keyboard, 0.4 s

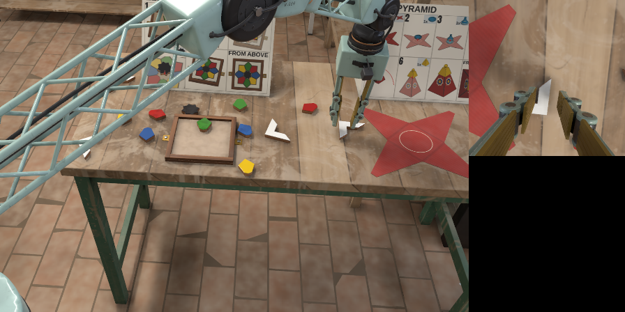R 342 845 1018, -2 100 -1, -99 -2 15, 40. Base. Camera 909, 2 70 71, 100 -3 0

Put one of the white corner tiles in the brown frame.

> d2 w1
